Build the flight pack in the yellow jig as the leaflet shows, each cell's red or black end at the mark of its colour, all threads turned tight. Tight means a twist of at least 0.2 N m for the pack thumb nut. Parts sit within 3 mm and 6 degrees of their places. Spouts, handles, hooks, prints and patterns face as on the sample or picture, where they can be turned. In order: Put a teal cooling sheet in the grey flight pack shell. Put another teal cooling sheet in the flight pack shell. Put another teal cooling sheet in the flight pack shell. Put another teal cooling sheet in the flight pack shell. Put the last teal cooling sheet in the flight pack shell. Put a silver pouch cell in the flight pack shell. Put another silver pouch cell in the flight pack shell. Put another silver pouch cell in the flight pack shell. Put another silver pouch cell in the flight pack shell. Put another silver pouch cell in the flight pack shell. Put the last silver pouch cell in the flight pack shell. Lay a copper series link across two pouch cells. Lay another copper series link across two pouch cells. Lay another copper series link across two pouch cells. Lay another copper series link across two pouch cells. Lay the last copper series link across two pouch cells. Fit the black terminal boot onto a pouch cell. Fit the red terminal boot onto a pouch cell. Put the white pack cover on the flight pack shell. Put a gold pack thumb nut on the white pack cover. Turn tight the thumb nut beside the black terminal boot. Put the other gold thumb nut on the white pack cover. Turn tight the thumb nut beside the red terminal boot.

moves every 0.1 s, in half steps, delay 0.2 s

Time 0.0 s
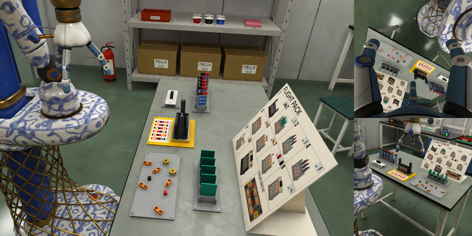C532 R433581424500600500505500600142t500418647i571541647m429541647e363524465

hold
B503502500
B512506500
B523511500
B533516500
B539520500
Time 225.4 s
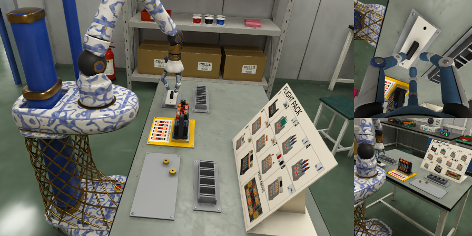C532 R500650555500600499600500494034t500475647i522513647m478513646e449528532

hold
hold
R499504502500502500500
R499512502
R499524502
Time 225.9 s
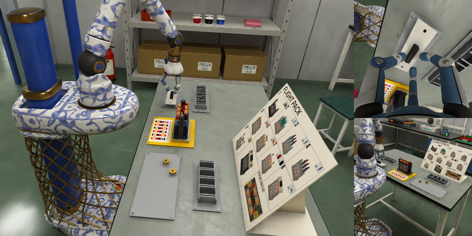C532 R499652555500600500600500494034t500475647i522513647m478513646e450529533

R500530500
R500524500501500498500
R500514500
hold
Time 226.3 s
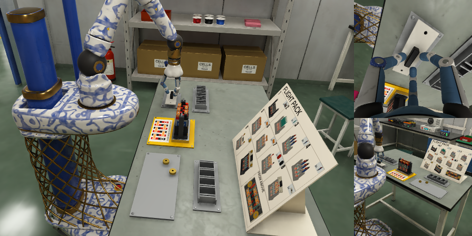C532 R499656556500600500600500493034t500475647i522513647m478513646e452531535

hold
R500500500t500503500i498499500m502499500
Rt500506500i496497500m504498500
hold
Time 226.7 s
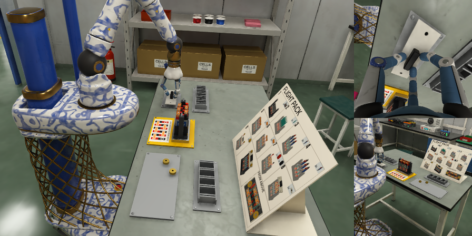C532 R499658556500600500600500493034t500475647i522513647m478513646e453532535

Rt500506500i496497500m504497500
Rt500505500i496498500m504497500
Rt500501500i495498500m504497500
Ri500500499m505497500
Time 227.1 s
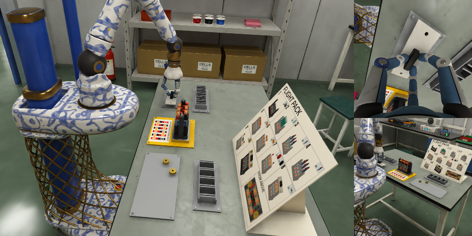C532 R499658556500600500600500493024t500481647i518510647m482511647e453532535

Ri501500499m505497499
Rt500503499i498498499m502499499
Rt500507497i493495498m504497497
Rt500511495i489493495m508494495
Rt500511495i489493494m510492494
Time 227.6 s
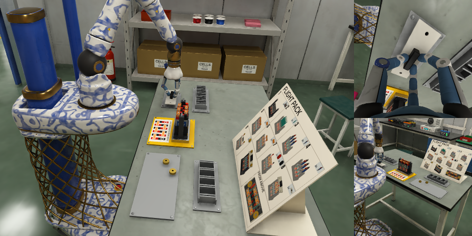C532 R499658556500600500600500493021t500481647i517510646m486509647e453532535

Ri492493495
R500494500i495493497m506493496
R500488500m505493497
R500472500
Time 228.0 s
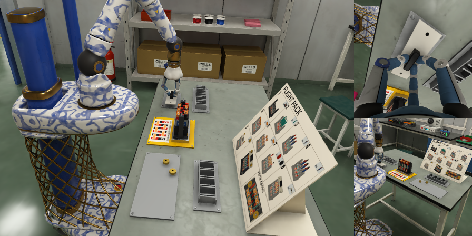C532 R499658556500600500600500493014t500482647i511509645m489509645e453532535

R501462498i496492497m504492497
R501472498
hold
hold
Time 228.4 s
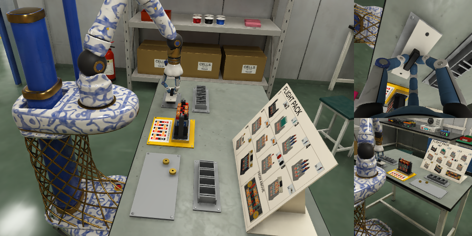C532 R499653556500600500600500493014t500482647i511508645m489508645e451530533

hold
R498480499i497492498m503491497
R502458494
R504438476
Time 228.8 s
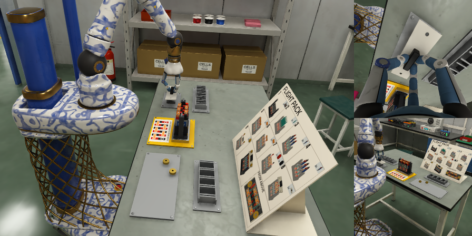C532 R499652556500600500600500493014t500482647i511508645m488508645e450529533

R507428457499500502500i498492497m503492497
R511428433
R514438416501500503500
R515450407
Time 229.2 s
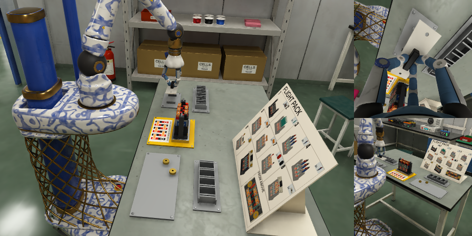C532 R500640551500600500600500493014t500481647i511508646m488507645e444525526

R517458401498498503500i499491497
R516466398498498503500
R517472397
R519478395499500504500i493495496m508495496
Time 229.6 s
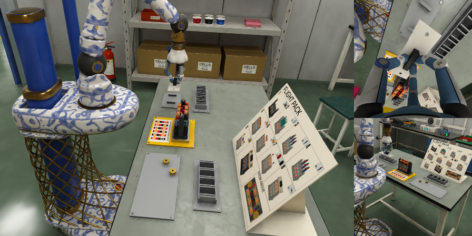C532 R503630535499600501600501493014t500481647i511508645m488507645e439521515

R519482395
R518488392
R517494394499500502500
R517502401e534510496
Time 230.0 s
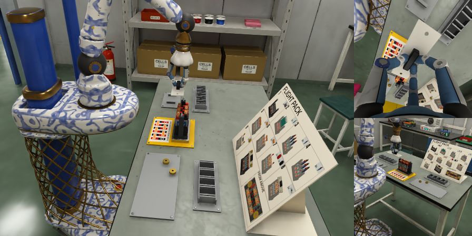C532 R507624510496600501600504493013t500481647i510508645m490508645e439521510

R515512412498500503500
R510520437
R506522461
R503514485
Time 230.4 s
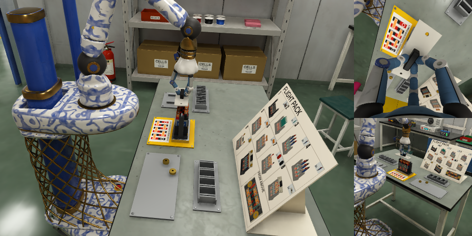C532 R510624489494600501600506494013t500482647i510508645m491508645e446522509

hold
R500500500
hold
hold
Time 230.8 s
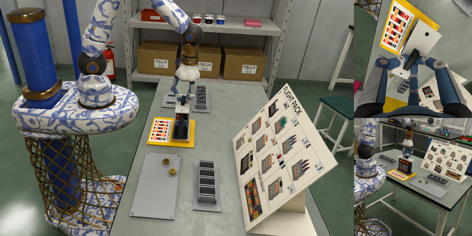C532 R511628484494600501600506493012t500482647i510508645m491508645e450524508

R500500500
R500502500501500503500
R500508500
R500512500
R500514500
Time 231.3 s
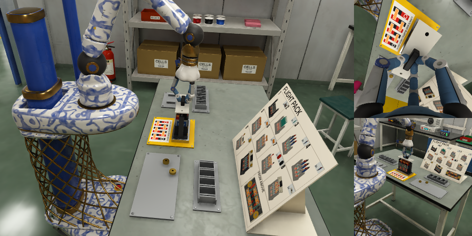C532 R511628484493600501600507493012t500482647i510508645m491508645e450524508

R500512500
R500508500
hold
hold
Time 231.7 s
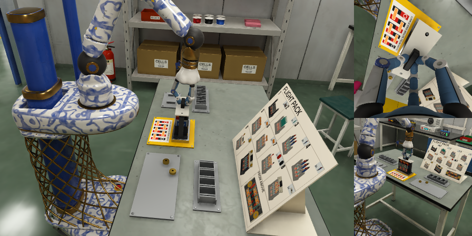C532 R511631484493600501600507494012t500482647i510508645m491508645e452525509

hold
R500504500
R500510500m505494496
R500508500t500506497i499497498m501497498
Rt500499499i506501501m493501501
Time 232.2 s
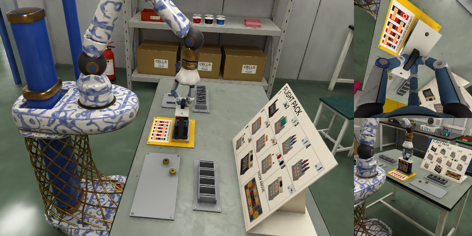C532 R511632484493600501600507493012t500482647i510508645m491508645e452525509

Rt500494500i512504502m488504502
Rt500493500i513504502m487504502
Rt500494500i511504502m490504502
Rt500497500i504502501m496502501
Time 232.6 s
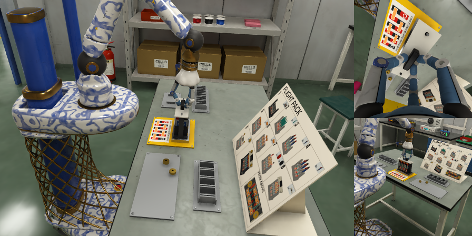C532 R511632484493600501600507493024t500478647i516510646m484510646e453525509

R500500500i501501500m499501500
Rt500501500i499500500
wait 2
R500480500t500501500i499499500m501499500
R498460496500496500500
R491450473501474498500
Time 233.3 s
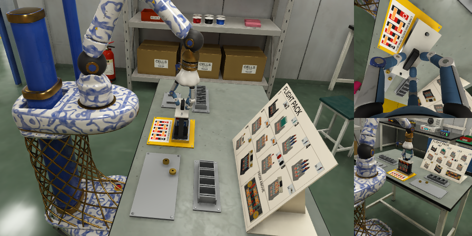C532 R511632484493600501600507493035t500475647i522513647m478513647e453525509

R484456444499450497500
R477482418499430497500
R471512405499418497500
R470536404502414497500
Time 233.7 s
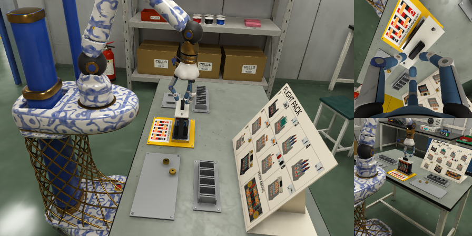C532 R510625481494600500600506506033t500476647i521512647m479512647e447523506

R470548404502416497500
R472554408499418497500
R473560410499422497500
R474568416501426498500
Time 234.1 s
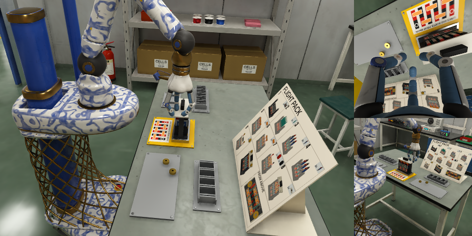C532 R504628461497600499580503560033t500476647i521512647m479512647e449524499

R474572423501430498500e540530443
R479576434501440498500e538534441
R483576449501452498500e533536443
R490562467501470498500
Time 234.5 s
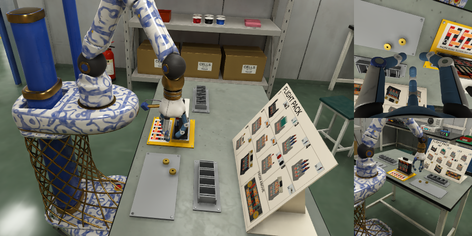C532 R498643441499600499531501595033t500476647i521512647m479512647e457529487

R495544485498486499500
R498522496498494499500
hold
R500500500
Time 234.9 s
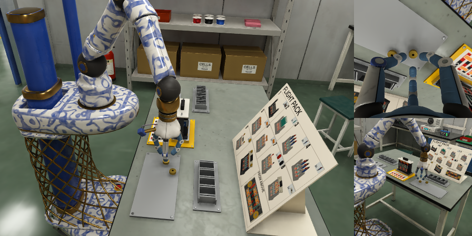C532 R496656433499600500507500600033t500476647i521512647m479512647e462535478

hold
hold
R501506503
R499512504500502500500
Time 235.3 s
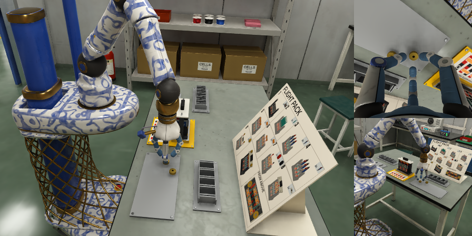C532 R496657433500600500506500600033t500476647i521512647m479512647e463536477

R498522503
R499528502
R500524500
R500514500
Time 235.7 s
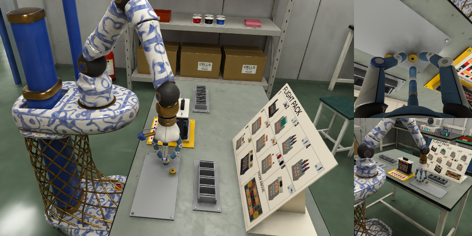C532 R496661434500600500507500600033t500476647i521512647m479512647e464537477

hold
R500502500
Rt500503500i497499500m502499500
Rt500505500i495498500m504498500
Rt500505500m504498500
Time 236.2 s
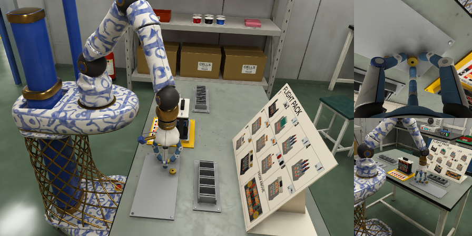C532 R496663434500600500507500600032t500476647i521512647m479512647e465538475

Rt500505500i495497500m504498500
Rt500505500i495497500m504498500
Rt500505500m504498500
Rt500501500i499499500m501500500
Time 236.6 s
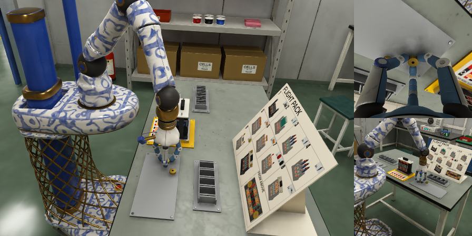C532 R496663434500600500507500600022t500481647i516510647m483510647e465538475

Rt500504498i495497497m505497497
Rt500507496i491494495m509495495
hold
R500500500
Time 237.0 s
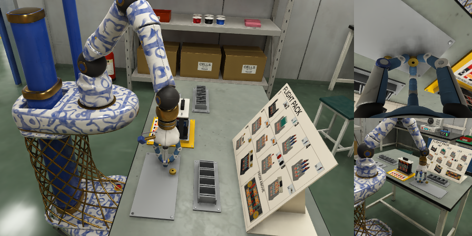C532 R496663434500600500507500600020t500483647i515509647m484509647e465538475

R500494500i492495496
R500488500
R500478500
R500472500
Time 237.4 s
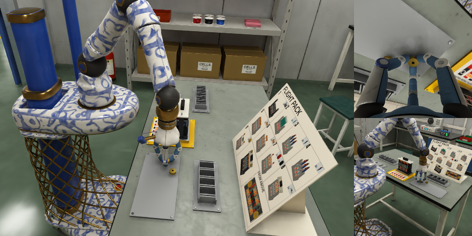C532 R496663434500600500507500600018t500483646i515509646m485509646e465538475

R500478500
hold
hold
hold
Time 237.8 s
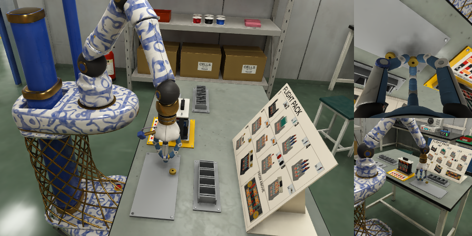C532 R496658434500600500507500600018t500483646i515509646m485509646e463536477

R503484509500496500500
R508464520500490500500
R514446538500480500500
R520432554500472500500
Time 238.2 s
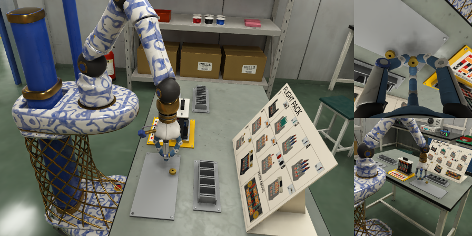C532 R496657434500600500506500600018t500483646i515509646m485509646e462535478

R526426567500468500500
R527424572502466501500
R530426575502462501500
R530428575502462501500
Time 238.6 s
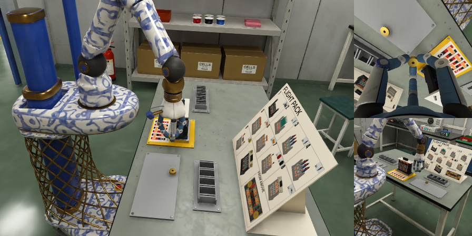C532 R500642447500600499485501599018t500483646i515509646m485509646e455528486

R528434574502464501500
R524446569502466501500
R522468555500472500500
R515488536500482500500
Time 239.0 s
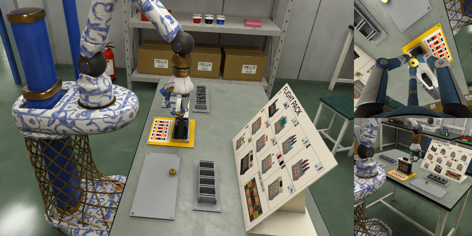C532 R506628462500600499459500591018t500483646i515509646m485509646e446523494

R508498517502492501500
hold
hold
hold
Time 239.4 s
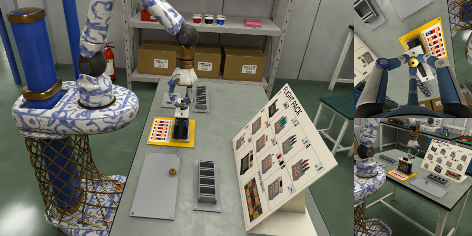C532 R509625469499600499449500586018t500483646i515509646m485509646e444522496

R497506501
R497514501501498498500
R497524501
R500530500
R500528500
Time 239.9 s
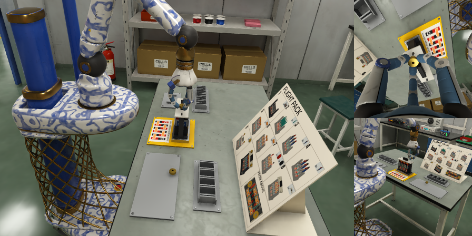C532 R509626469499600500449500586018t500483646i515509646m485509646e445523496

R500522500
hold
hold
hold
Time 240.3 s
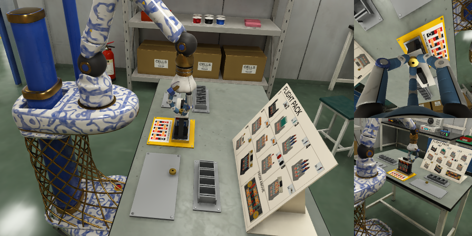C532 R508632469500600500448500586018t500483646i515509646m485509646e448524495

R500500500498530499500t500507497i491493495m509496496
R500500500500564500500t500508496i490492494m510495495
R500500500500590500500e507500514
R500500500499606502500i489494494m510494495
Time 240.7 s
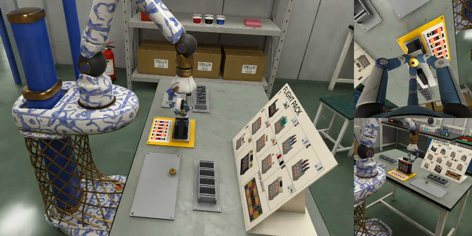C532 R509633469500600500455500589019t500483646i515509646m485509646e448524496

R500498500499612502500m510493495
R500500500500614500500i488496495m509493495
R500500500500614500500
R500498500500614500500
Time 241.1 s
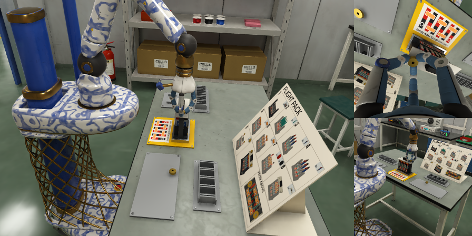C532 R509633469500600500525501597018t500483646i516507646m485510646e449524498

R501500498500616500500
R501500498500616500500
R503500499500616500500i486500494m509491495
R501502498500614500500
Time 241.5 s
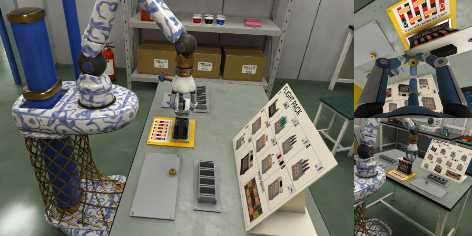C532 R508632469500600500588500547018t500484646i516505646m486510646e450524500

R500502500499614502500i485501494m508491495e509504523
R501500498499616502500
R501500498499616502500
R499500497500614500500
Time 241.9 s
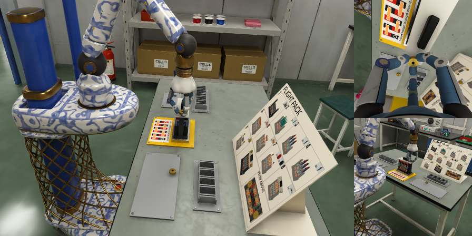C532 R508633469500600500594500467018t500484646i516507646m485509646e452524504

R499500497498614499500t500508497i488497495m511494495
R499500497498614499500
R498500499500616500500
R497500498500616500500e516510530
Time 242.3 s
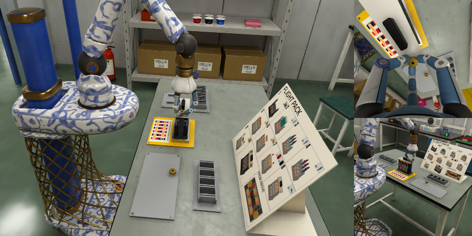C532 R509633469500600500539500408018t500483646i514509646m483507646e453525508

R498500499500616500500i490495495m512495494
R498500499500614500500
R498500499499614502500
R498500499499614502500
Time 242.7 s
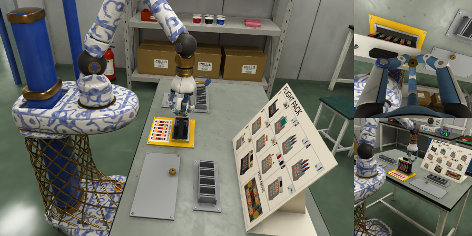C532 R509633469500600500458500409018t500483646i514509646m483508646e456527513

R498500499500614500500
R498500499500612500500
R498500499500598500500e524526540
R500500500500578500500t500506497i492498496m509496496
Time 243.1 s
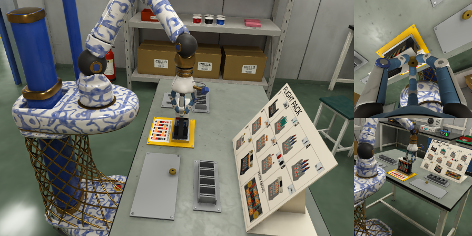C532 R509633469500600500405500470018t500483646i514508646m484509646e460530520

R500500500500546500500t500502499i497499499m503498499
Rt500499500i501500500m499500500
Rt500498500i501501500m499500500
R499500502t500498500i501501500m498500500
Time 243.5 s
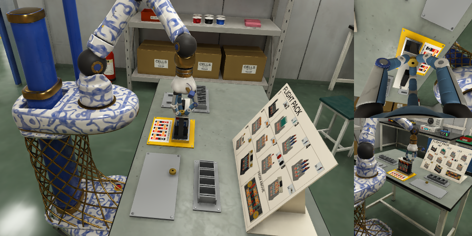C532 R509633469500600500403500526019t500483646i515508646m484509647e464535527

Rt500497500i502502500m498501500
R500500500t500496500i503503500m496502500
Ri503502500m496502500
Rm495502500
Ri501500500
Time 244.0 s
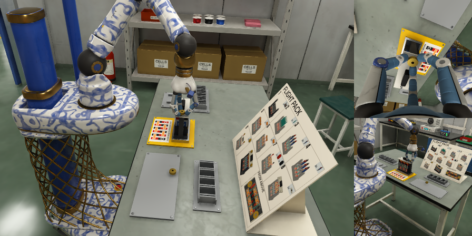C532 R509633469500600500404500527024t500480646i517509646m482510647e464535527

hold
Rm496500500
hold
hold
R500490500512502500500m497499501
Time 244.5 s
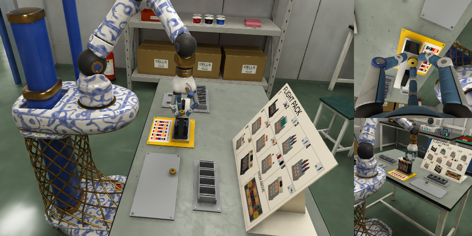C532 R509633469500600500404500527030t500477646i519511646m479512646e464535527

R500482500522496500500
R499486497517470497500m498499501
R498494499507440493500i500501500m502499500
R499498502501414491500i501501500m503500500
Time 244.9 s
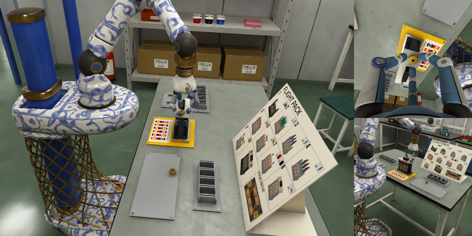C532 R509630469500600510403498523031t500477646i519511646m476512647e465534523

R500500500499396490500t500499500
R501500498499390487500
R498498499499388487500m501500500
R498498499499386487500
